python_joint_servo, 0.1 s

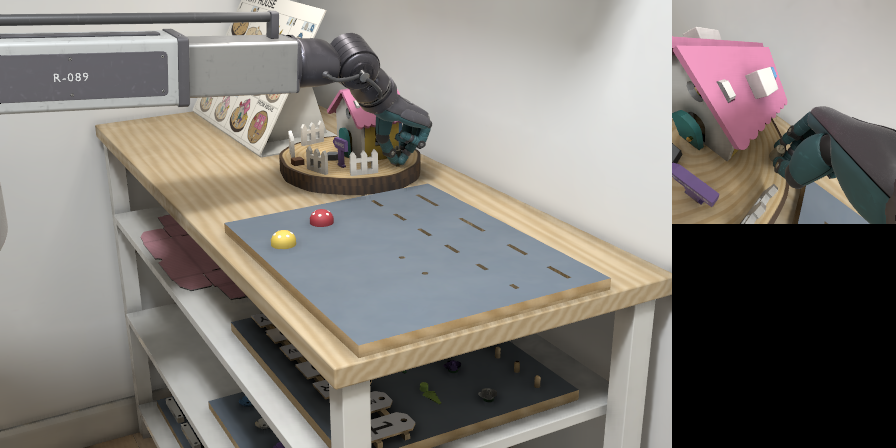R joints 4 86 146 20 -48 -14, 790 20 50, 4 19 -98, 99 9 6, 0, tips 15 40 121, 24 62 123, 6 48 120, -8 29 65, -17 31 57. Torso joints 583. Base. Camera 16 -1266 505, 42 83 -36, 89 -46 -3
arm.servo_j([0.070, 1.496, 0.146, 0.348, -0.835, -0.251])
arm.gripper.move(0.000)
arm.move_thumb(0.015, 0.040, 0.121)
arm.move_index(0.024, 0.062, 0.123)
arm.move_middle(0.006, 0.048, 0.120)
arm.move_ring(-0.008, 0.029, 0.065)
arm.move_little(-0.017, 0.031, 0.057)
torso.move(0.583)
base.move(0.000, 0.000, 0.000)

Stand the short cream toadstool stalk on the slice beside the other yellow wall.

arm.servo_j([0.085, 1.492, 0.155, 0.413, -0.879, -0.338])
arm.move_thumb(0.019, 0.055, 0.114)
arm.move_index(0.021, 0.049, 0.120)
arm.move_middle(0.005, 0.044, 0.118)
arm.move_ring(-0.008, 0.029, 0.063)
arm.move_little(-0.016, 0.031, 0.058)
